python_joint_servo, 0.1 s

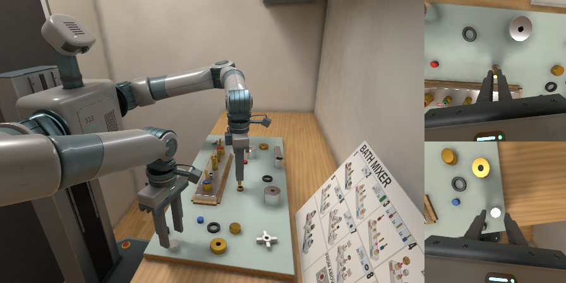R joints 118 50 -119 130 -81 74 -91, 464 -249 68, 0 0 -100, -26 -97 0, 47. L joints 100 20 -96 97 98 -86 91, 596 37 81, 0 0 -100, 26 -97 0, 11. Torso joints 600. Base. Camera 713 -698 556, -25 87 -42, 97 25 -5
right.servo_j([2.057, 0.879, -2.081, 2.271, -1.415, 1.283, -1.590])
right.gripper.move(0.047)
left.servo_j([1.742, 0.353, -1.683, 1.695, 1.718, -1.493, 1.588])
left.gripper.move(0.011)
torso.move(0.600)
base.move(0.000, 0.000, 0.000)

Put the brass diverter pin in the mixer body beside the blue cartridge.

right.servo_j([2.058, 0.879, -2.081, 2.272, -1.414, 1.284, -1.589])
left.servo_j([1.819, 0.384, -1.653, 1.812, 1.792, -1.524, 1.673])
left.gripper.move(0.008)
